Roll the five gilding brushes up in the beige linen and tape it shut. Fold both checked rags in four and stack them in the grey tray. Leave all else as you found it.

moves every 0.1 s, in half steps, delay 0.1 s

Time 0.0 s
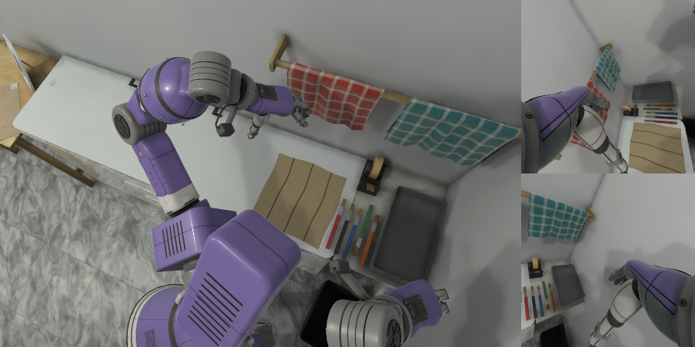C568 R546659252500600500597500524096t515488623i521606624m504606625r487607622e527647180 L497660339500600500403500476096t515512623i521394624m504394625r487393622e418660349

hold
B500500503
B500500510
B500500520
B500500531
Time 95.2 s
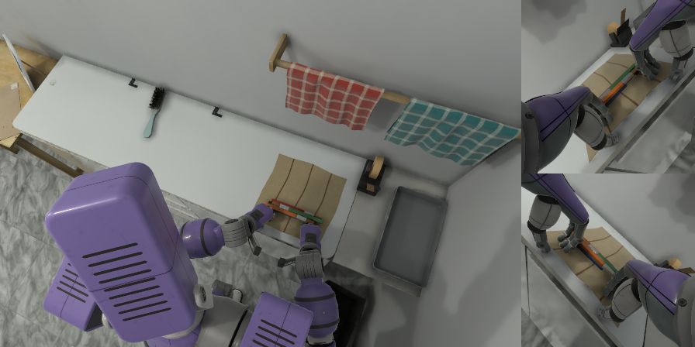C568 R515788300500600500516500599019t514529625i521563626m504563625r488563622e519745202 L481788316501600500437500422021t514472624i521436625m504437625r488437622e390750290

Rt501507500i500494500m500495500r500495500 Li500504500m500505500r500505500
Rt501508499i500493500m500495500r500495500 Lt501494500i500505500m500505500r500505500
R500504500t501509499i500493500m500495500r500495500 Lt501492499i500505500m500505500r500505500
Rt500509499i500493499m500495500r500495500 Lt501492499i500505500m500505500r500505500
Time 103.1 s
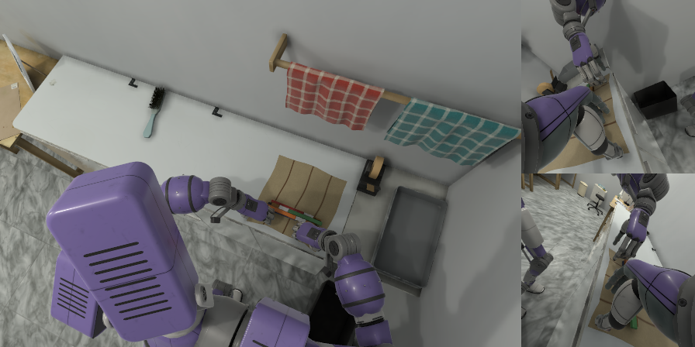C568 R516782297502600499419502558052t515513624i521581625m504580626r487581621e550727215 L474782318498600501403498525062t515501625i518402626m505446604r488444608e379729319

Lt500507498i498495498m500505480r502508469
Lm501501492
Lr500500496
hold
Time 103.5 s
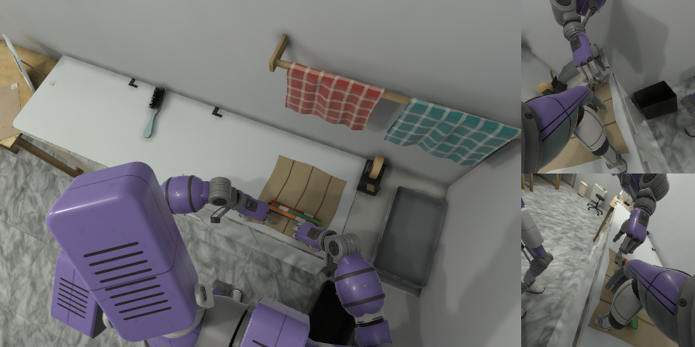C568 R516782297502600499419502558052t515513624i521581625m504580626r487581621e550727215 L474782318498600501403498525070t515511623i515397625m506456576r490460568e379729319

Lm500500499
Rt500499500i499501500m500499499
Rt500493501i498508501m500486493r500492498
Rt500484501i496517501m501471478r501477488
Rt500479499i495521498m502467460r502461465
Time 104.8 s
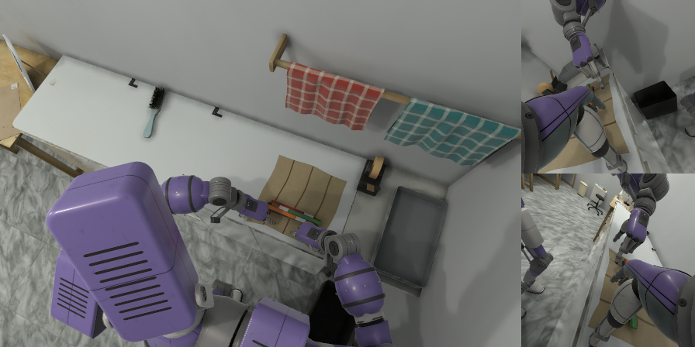C568 R516782297502600499419502558071t515488623i515605624m506544574r490541567e550727215 L474782318498600501403498525069t515510623i515397625m506456574r490460566e379729319

R500504500t500511501i499489501 L500504500t500484501i500512501
R500504500t500512500i500488500 L500504498500502502500t500488500i500509500
Rt500511500i500488500 L500504498t500490500
R500502500t500512500i500488500 L500504500t500488500i500506499
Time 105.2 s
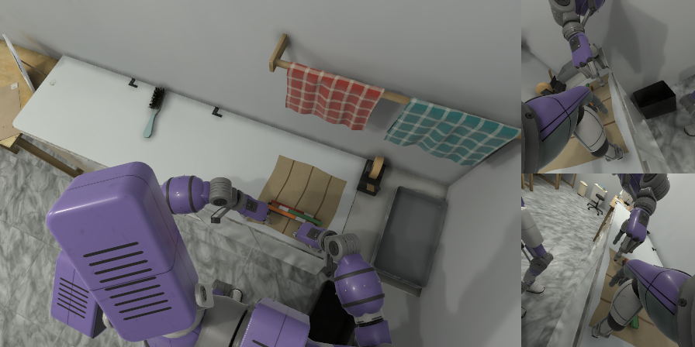C568 R516783297502600499419502558051t515501624i515591625m506544574r490541567e550727215 L474783318497600501403497526046t515494624i515410626m506456574r490460566e379729319

R500504500t500514500i500487500 Lt500489500i500510500
Rt500513500i500494500 L500504500t500497500i500510500
R500502500t500504500i500495500 L500504500t500498500i500510500
R500504500t500502500i500497500 L500504500t500499500i500505500
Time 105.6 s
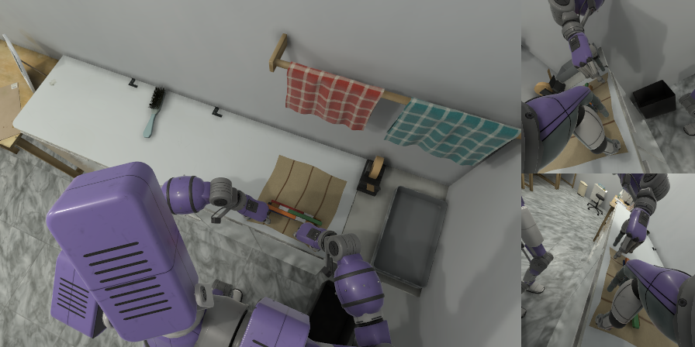C568 R516784297502600499419502558029t515516624i515578625m506544574r490541567e550727215 L474784318497600501403497526031t515484625i515420626m506456574r490460566e380730319

Rt500502500i500497500 Li500504500
R500504500t501507499i501492499m500500499r500500499 L500504500t500498499i500504499r500500499
R500504500500498498500t500501500i500499500m501500500 Lt501491498i501511498m500500498r500500497
Rt501506499i501494499 L498504500t500499500i499500500m499500500r501500500
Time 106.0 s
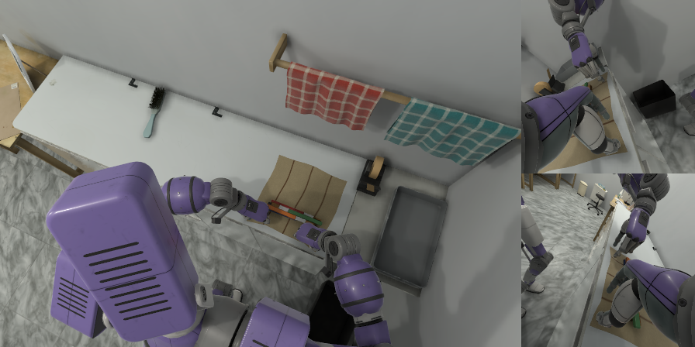C568 R516785297502600498418503558022t515520624i515572625m506543574r490541566e550727215 L474784318497600501403497526023t515480624i515428625m506456574r490460565e380730319

R500502500500500500500t500498500i500503500m500500501 Li500497501m500500501r500500501
R500504500 L500504500m500500501
R500504500
R500504500 L500504500
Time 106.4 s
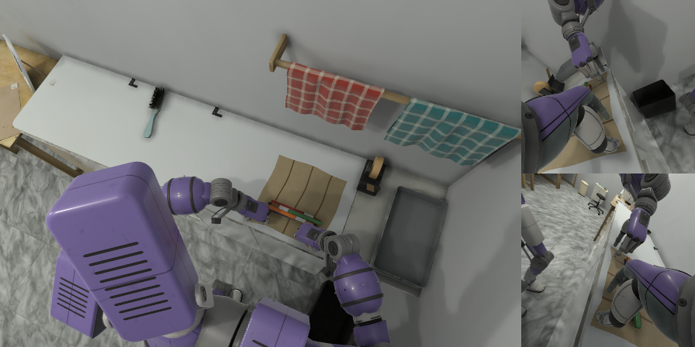C568 R516785298502600498418503558025t515519624i516575625m506543575r490541566e549728215 L474785318497600501403497526025t515481624i515425626m506456574r490460566e380730319

R500504500
R500504500 L500504500
L500504500
R500502498
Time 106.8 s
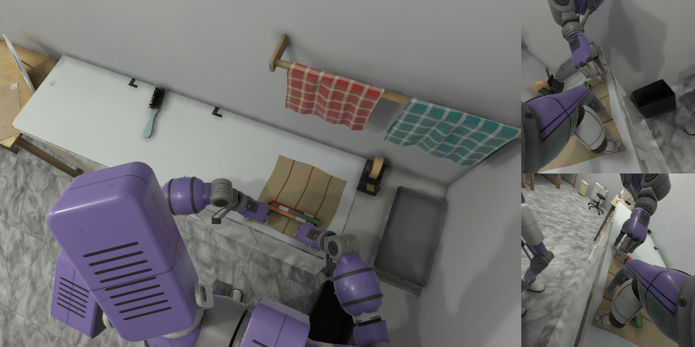C568 R516786298503600498418503558025t515519624i515575625m506543575r490541566e549728215 L474786318497600501403497526025t515481624i515425626m506456574r490460566e380730319

R500502500 L500502500
hold
R500500500
hold
R500502500
R500508500 L500506500
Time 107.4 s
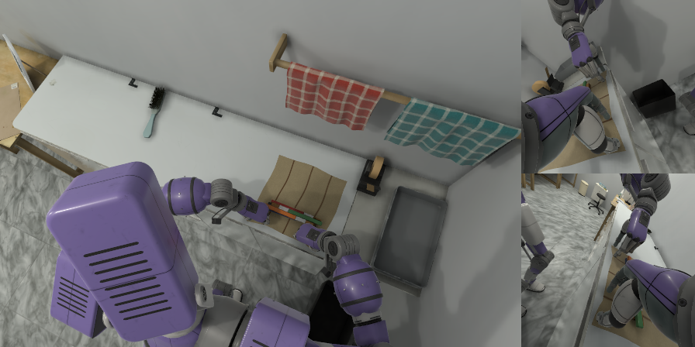C568 R516786297503600498418503558025t515519624i515575625m506543575r490541566e549728215 L474786318497600501403497526025t515481624i515425626m506456574r490460566e380730318

R500512500 L500514500
R500512500 L500514498
R500510500 L498512498
Ri499500501 L496510501i499498500
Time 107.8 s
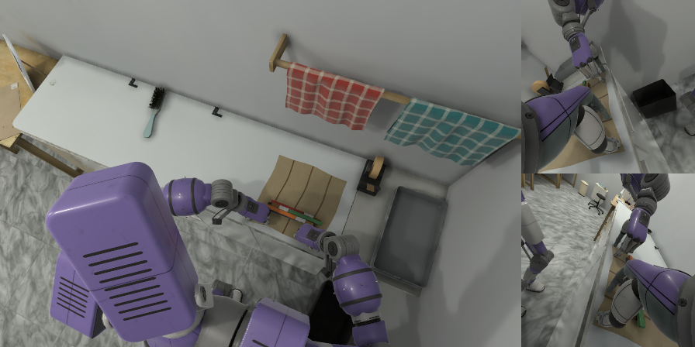C568 R516788298502600499418502558025t515519624i516574624m506543575r490541566e548729215 L474787318498600501403498526025t515481624i515427625m506456574r490460566e380731318

Ri499501501
L498508500
Ri499502501 Li500498500
R504506499i499503501
Li500497500
Li500497501
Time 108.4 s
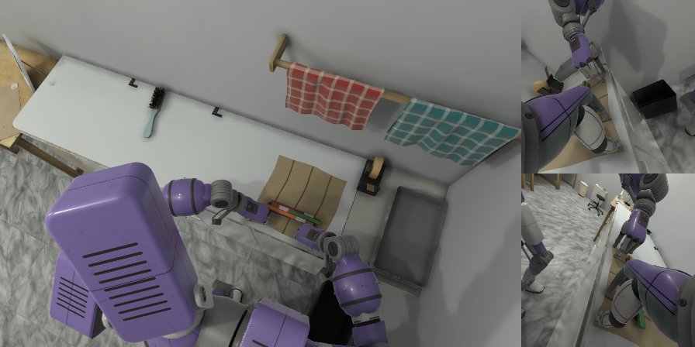C568 R515787298502600499418502558025t515519624i515574626m506543574r490541566e549729215 L474787318498600501403498526025t515481624i515426625m506457574r490460566e380731318

Ri500503501
L498506500
R502508500i500504501
Rt500502500i499498500 Lt500497500i500501501
R500508500t500504501i500494500 L500508500t500495500i500504500
R498506502 L504508499t500495500i500505500
R496506503t500504500i500494500 L504508499t500495500i500506500
R496506503t500505500i500493500 L504506499t500496500
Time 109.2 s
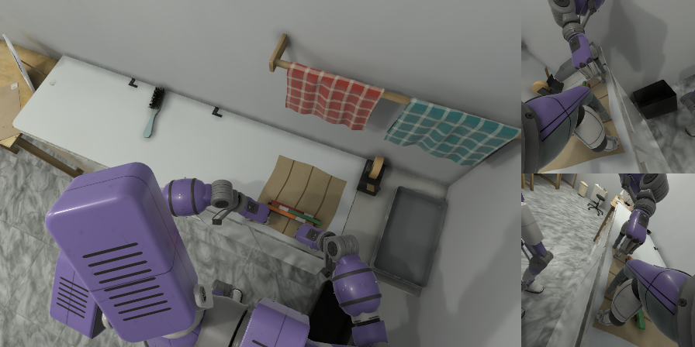C568 R515787298502600499418502558020t515522625i515570626m506543574r490541566e548729216 L475787318498600501403498526019t515477624i515429625m506457574r490460566e380731318

R496506503t500505500i500494500 L502508500t500496500i500505500
R496506503t500505500i501493500 L504508499t500496500i500505500
R498506502t500505500i501493500 L504508499t500496500i500505500
R498506502t500505500i501493500 L504508499t500496500i500505500
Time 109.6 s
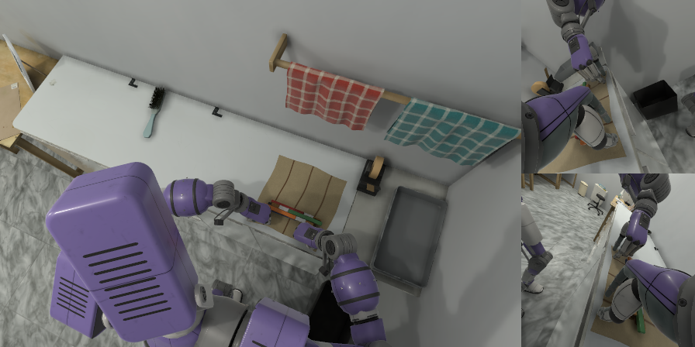C568 R514787299502600499418502558012t515527625i515564626m506543574r490541566e548730216 L476787317498600501403498526012t515472624i515434625m506457574r490460566e381732318

R498508500t500505500i501492500 L502508500t500496500i501505500
R496508501t500505500i501492499 L502508500t500495500i501505500
R496508501t500505500i501491499 L502508500t500495500i501505500
R496506503t500505500i501492499 L502508498t500495500i501505500
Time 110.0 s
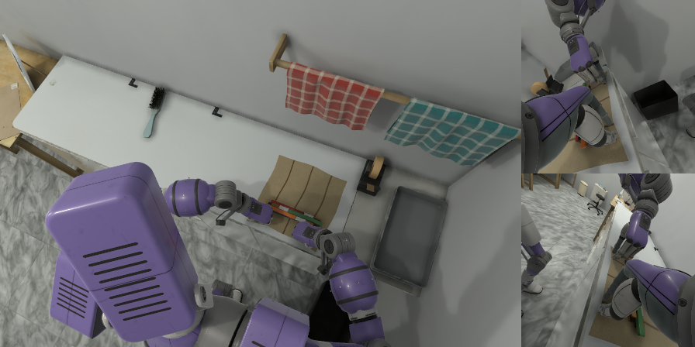C568 R513787299502600499418502558002t515533625i516557626m506543575r490541566e547730217 L477787317498600501403498526004t515467624i516440625m506457574r490460566e383732318

R498506502t500505500 L504508497t500495500i500504500
R496506503t500506499i501494498 L504508497t500495500i500504500
R494506503t499506499 L504508497t500495500i500504500
R494508503t499507499 L504508499t500494500i500504500
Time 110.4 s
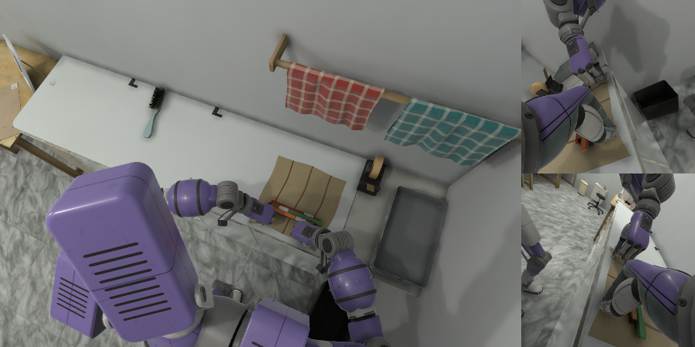C568 R512788300502600499418503558000t516537625i517549625m506543575r490541566e547731218 L479788317498600501403498526000t515462625i516446625m506457574r490460566e384732318

Rt500508499 Lt500493500i500504500
Rt500509499 L500508500t500492499i501505499
R500506500t500510499 Lt501490496i501508497
Rt501513497i501493498 Lt503473489i505524489m500500497r500500497
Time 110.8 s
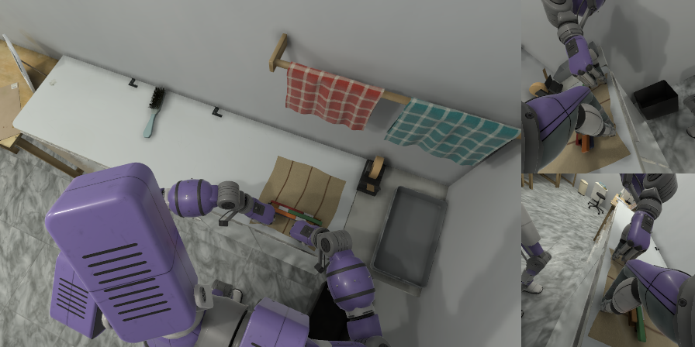C568 R511787300503600498418503558000t515537626i517548624m506543575r490541566e547731219 L479787317497600501403497526000t514459626i517448626m506456574r490460566e385733318

Rt503527489i504479490m500500497r500500498 Lt505461480i507535479
Rt505542479i507467479r500500497 L500506500t506458477i508538475m500500497r500500497
Rt506545476i508462474m500500497r500500497 Lm500500497r500500497
Rm500500497r500500497 Lm500500497
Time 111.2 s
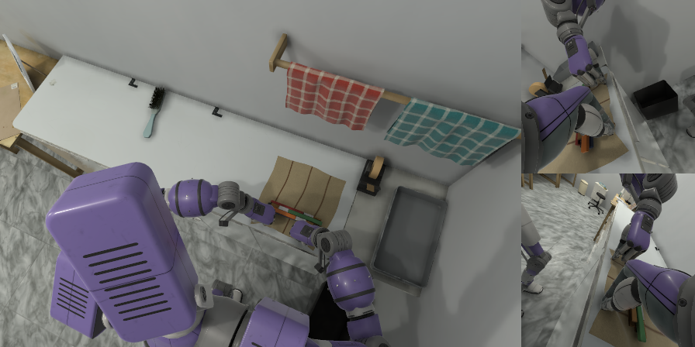C568 R511788300503600498418503558000t512541625i517547624m506543572r490541563e547731219 L479788317497600501403497526000t509454624i518453624m506456571r490460563e385733318

Rt509542477i508464475m500500497r500500497 Lt511469482i505523483m500500497r500500497
Rt512531482i506477482m500500497r500500497 Lt511472484i504520485m500500497r500499497
Rt512529483i505479484m500500497r500501497 Lm500500497
Rm500500497r500501497 Li505521485m500500497r500499497
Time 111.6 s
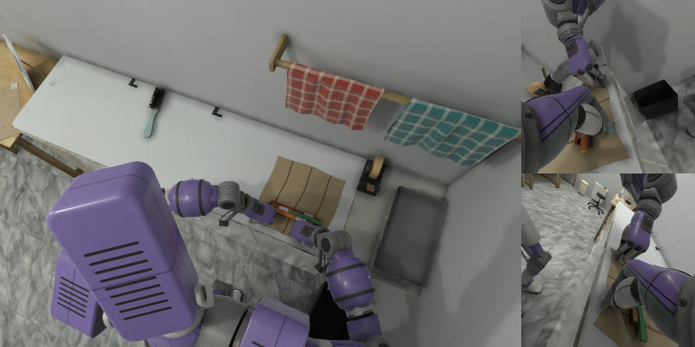C568 R511788301503600498418503558000t508554620i520534618m506546570r490541560e547731219 L479788317497600501403497526000t508445620i519464619m506453569r490459559e385733318

Rm500500497 Lm500500497
Rm500500497r500501498 Lt507511505i497485506m500501498r500499498
Rt512527484 Lt507512504i498485506m501503500r500500503
Rr500501499 Lt511479488i504519487m501504501r500501505
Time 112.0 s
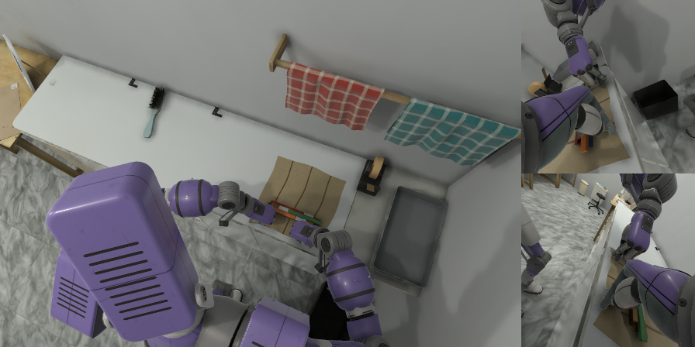C568 R511788301502600498418503558000t507555620i520535619m506548569r490542557e547731218 L479788317497600501403497526000t507447621i519461621m506452568r490458557e385733318

Lt512467482i506528480m500502499r500500502
Lt511469483m500500498r500499498
Lt511472485i505520485m500500497r500499497
Rt512526485 Lm500500498r500499497
